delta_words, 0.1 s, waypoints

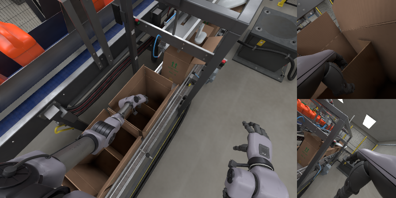R 402 575 80, 19 90 39, 39 -43 81, 96, tips 15 -12 123, 26 105 124, 5 106 125, -16 106 122, -40 102 103. L -45 971 387, 9 99 7, -76 11 -64, 47, tips 15 -16 124, 23 -77 125, 5 -78 125, -14 -78 121, -35 -78 110. Base. Head 26 66. Camera 1289, 0 91 41, 100 0 0

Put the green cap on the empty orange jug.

R right 0 tipaway 0t500500500i500500500m500500500r500500500l500500500 L up 28 open 1t500500500i500500500m500501500r500500500l500500500 B501499500 E503499
